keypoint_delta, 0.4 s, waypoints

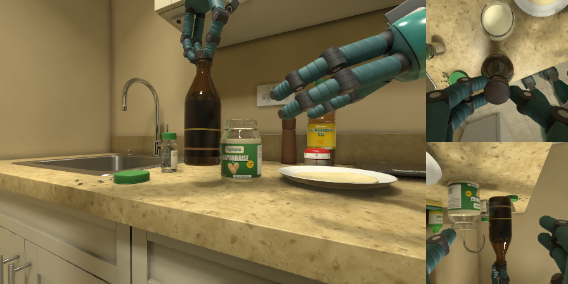R 118 -42 256, -70 40 59, -64 0 -77, 102, tips 0 -60 145, 12 59 147, -12 59 147. L -17 -155 366, -1 100 -1, 57 0 -82, 21, tips 0 21 144, 12 -17 146, -12 -17 146. Camera 87, 0 1 100, 100 0 0

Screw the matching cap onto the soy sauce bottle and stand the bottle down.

R500500500503500503497500496t500500500i500501499m500500500 L480496554502500531498499474t500474488i500522490m500519492
